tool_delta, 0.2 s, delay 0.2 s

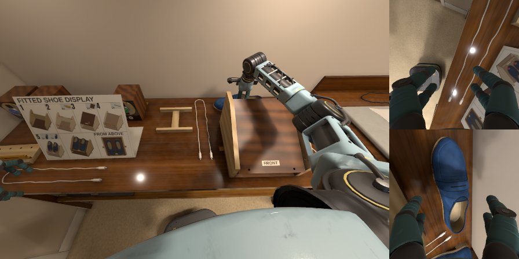R 261 462 602, 10 93 35, 9 -36 93, 112, tips 19 -66 131, 19 66 131, -19 66 131, -19 -66 131. L -605 464 121, 0 100 0, -33 0 94, 66, tips 19 41 131, 19 -41 131, -19 -42 131, -19 41 131. Base. Camera 592, 0 80 60, 100 0 0

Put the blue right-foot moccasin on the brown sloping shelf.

R502501550500500500488t500508500i500491500m500492500r500508500 L500500500500500500501i500500500m500500500r500500500 B500500500
